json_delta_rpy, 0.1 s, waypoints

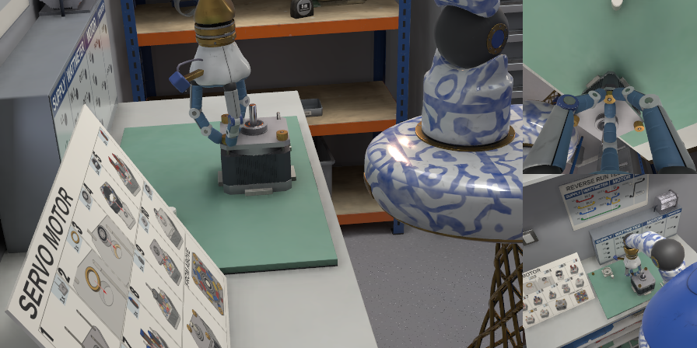R 450 41 112, -4 0 -100, 33 -94 -1, 11, tips 0 -15 147, 13 5 146, -10 6 146. Base. Camera 451 1180 583, -4 -90 -43, -100 7 -5

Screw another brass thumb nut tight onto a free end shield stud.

{"arm": {"position": {"x": 0.4, "y": -0.2, "z": 0.2}, "rotation": {"roll": -0.3, "pitch": -0.1, "yaw": -3.1}, "grip": 0.01, "thumb": {"thumb_x": 0.0, "thumb_y": 20.4, "thumb_z": -10.8}, "index": {"index_x": -20.8, "index_y": -12.1, "index_z": -13.3}, "middle": {"middle_x": 16.9, "middle_y": -16.0, "middle_z": -14.0}}, "base": {"forward": 0.0, "left": -0.1, "turn_left": 0.0}}
